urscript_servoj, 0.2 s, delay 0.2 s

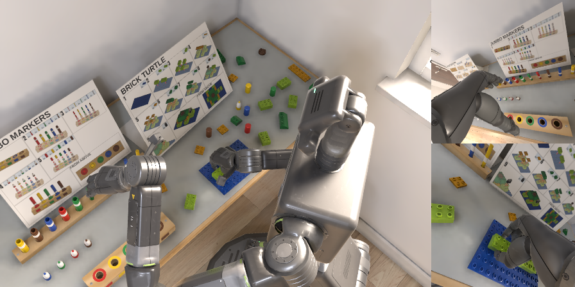R joints -18 13 -29 128 -29 -86 57, 278 -168 27, 0 -1 -100, 88 -47 0, 15, tips 15 25 124, 15 65 125, 6 45 63, -10 43 56, -22 42 51. L joints 66 33 -48 116 45 -107 57, 469 137 335, 0 0 -100, -100 0 0, 96, tips 15 12 123, 21 -106 124, 4 -106 125, -13 -107 122, -28 -104 102. Torso joints 371. Base. Camera 92 596 1455, 14 -51 -85, -95 -32 4
servoj([-0.3151, 0.2352, -0.5064, 2.2283, -0.5103, -1.4951, 0.9941]) # right
rq_move(216) # right
set_thumb([0.015, 0.025, 0.124]) # right
set_index([0.015, 0.065, 0.125]) # right
set_middle([0.006, 0.045, 0.063]) # right
set_ring([-0.010, 0.043, 0.056]) # right
set_little([-0.022, 0.042, 0.051]) # right
servoj([1.1444, 0.5754, -0.8356, 2.0332, 0.7844, -1.8730, 0.9933]) # left
rq_move(0) # left
set_thumb([0.015, 0.012, 0.123]) # left
set_index([0.021, -0.106, 0.124]) # left
set_middle([0.004, -0.106, 0.125]) # left
set_ring([-0.013, -0.107, 0.122]) # left
set_little([-0.028, -0.104, 0.102]) # left
set_torso([0.371])
set_base([0.000, 0.000, 0.0000])

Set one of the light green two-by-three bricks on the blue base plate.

servoj([-0.3241, 0.2379, -0.5034, 2.1763, -0.5118, -1.4431, 1.0210]) # right
rq_move(255) # right
set_thumb([0.018, 0.056, 0.112]) # right
set_index([0.021, 0.035, 0.113]) # right
set_ring([-0.011, 0.043, 0.056]) # right
servoj([1.1455, 0.5735, -0.8366, 2.0287, 0.7840, -1.8719, 0.9916]) # left
set_base([0.000, 0.000, 0.0002])
